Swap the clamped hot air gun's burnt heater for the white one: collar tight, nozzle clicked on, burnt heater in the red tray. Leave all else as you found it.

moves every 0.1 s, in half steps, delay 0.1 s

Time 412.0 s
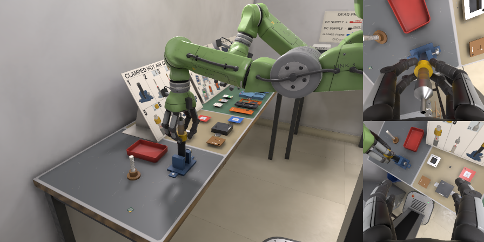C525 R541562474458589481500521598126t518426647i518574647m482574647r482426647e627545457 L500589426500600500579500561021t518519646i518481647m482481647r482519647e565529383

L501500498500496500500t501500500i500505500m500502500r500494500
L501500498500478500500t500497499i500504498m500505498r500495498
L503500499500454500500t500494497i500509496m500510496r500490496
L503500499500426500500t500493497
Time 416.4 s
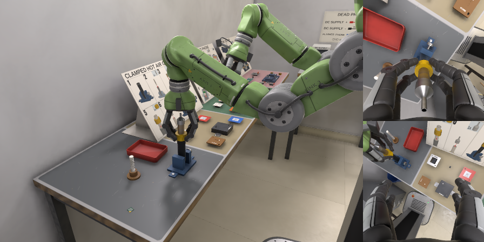C525 R541562474458589481500521598126t518426647i518574647m482574647r482426647e627545457 L500588426500600500599500485022t519519646i518481647m482481646r482520647e561550385

L501498498500612500500t500502500
L501498498500614500500
L501498498500614500500
L503500499500614500500
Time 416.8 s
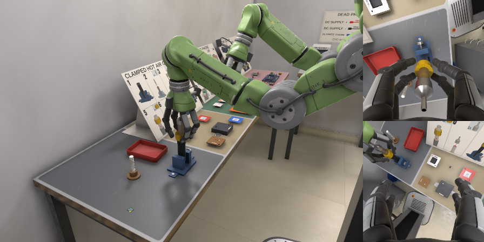C525 R541562474458589481500521598126t518426647i518574647m482574647r482426647e627545457 L500588426500600500562500421032t518524646i518476647m482476646r482524647e562549385

L503498499500614500500
L503498499500614500500
L501498498500614500500
L501500498500614500500
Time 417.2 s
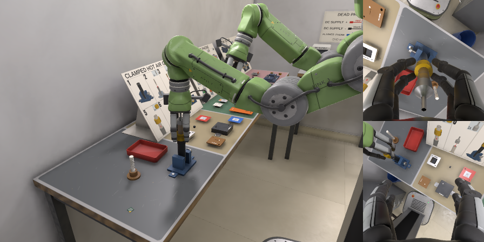C525 R541562474458589481500521598126t518426647i518574647m482574647r482426647e627545457 L500588426500600500484500401032t519524646i518476647m482476646r482524647e562546385

L501498498500614500500
L503498499500614500500
L503498499502614501500
L503500499502614501500
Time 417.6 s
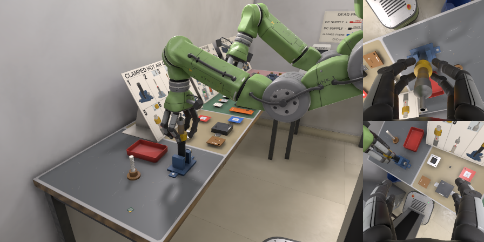C525 R540562474458589481500521598126t518426647i518574647m482574647r482426647e627545457 L500588426500600500417500444032t519524646i518476647m482476646r482524647e563543385

L501498498500614500500
L501498498499614502500
L503498499500614500500
L503500499500614500500
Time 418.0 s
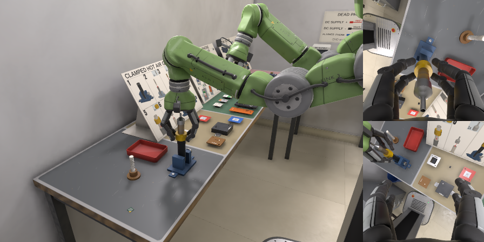C525 R540562474458589481500521598126t518426647i518574647m482574647r482426647e627545457 L500588426500600500405500532032t519524646i518476647m482476646r482524647e564540384

L500498500500614500500
L501498498500614500500
L503498499500614500500
L503500499502614501500
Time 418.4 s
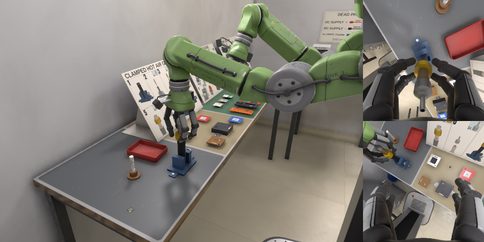C525 R540562474458589481500521598126t518426647i518574647m482574647r482426647e627545457 L500589426500600499459501591032t519524646i518476647m482476646r482524647e564537384

L501498498502614501500
L501498498500614500500
L501498498500614500500
L503500499500608500500
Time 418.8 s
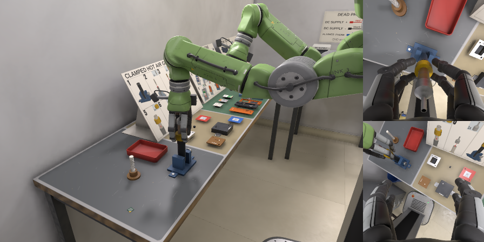C525 R541562474458589481500521598126t518426647i518574647m482574647r482426647e627545457 L500588426500600500529500596032t519524646i518476647m482476646r482524647e564534384

L503500499500570500500
hold
hold
L501498498
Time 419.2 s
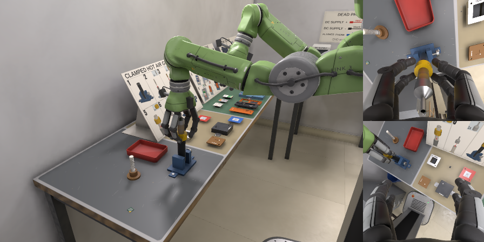C525 R541562474458589481500521598126t518426647i518574647m482574647r482426647e627545457 L500589426500600500573500569032t519524646i518476647m482476646r482524647e565532384

L501498498500500500500t500498500i500503500m500502500r500497500
L501498498500502500500t500496500i500505500m500504500r500495500
L501498498502504501500m500504500r500495500
L503498499502504501500t500496500i500505500m500504500r500495500
Lt500496500i500505500m500504500r500495500
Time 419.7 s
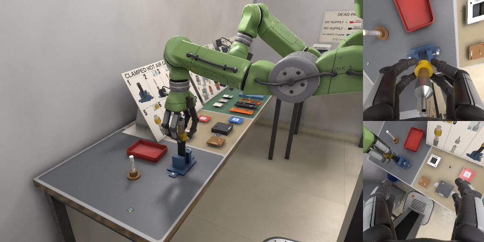C525 R540562474458589481500521598126t518426647i518574647m482574647r482426647e627545457 L500588426500600500574500568025t519521646i518480647m482479646r482520647e565532383

Lt500496500i500505500m500504500r500495500
L501500498500496500500t500496500i500502500m500504500r500495500
L501500498500478500500t500496500i500500499m500504500r500500499
L501500498500454500500t500499500i500504499m500502500r500496499
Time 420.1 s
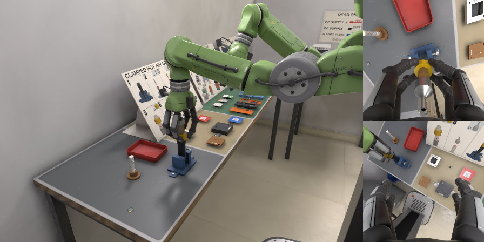C525 R541562474458589481500521598126t518426647i518574647m482574647r482426647e627545457 L500588426500600500574500568018t519517646i518483647m482483647r482516647e565532383

L501500498500424500500t500496498i500509497m500507497r500491497
Re500502500 L501498498500400500500t500493497i500514495m500512495r500486495e499492502
L501498498500388500500t500491497i500514495m500513495r500486495
L501498498500384500500t500492497
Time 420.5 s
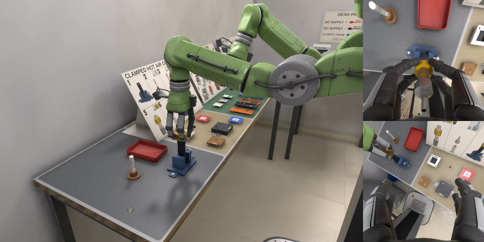C525 R541562474458589481500521598126t518426647i518574647m482574647r482426647e627545457 L500589426500600500532500595015t519516646i518485646m482485646r482515647e565533383

L501498498500384500500i500512496m500511496
L501498498500384500500
L500498500500384500500
L501498498500384500500
